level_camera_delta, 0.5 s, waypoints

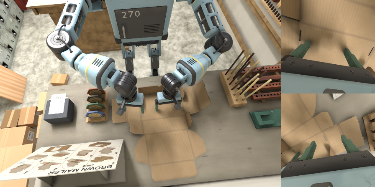R -60 729 292, 7 99 -12, -99 9 14, 79. L 118 824 343, 2 99 -16, -99 0 -13, 106. Base. Camera 840, -3 89 46, 100 4 0

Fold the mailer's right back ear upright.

R500552434493470505500 L501517502501500499501 B500500500
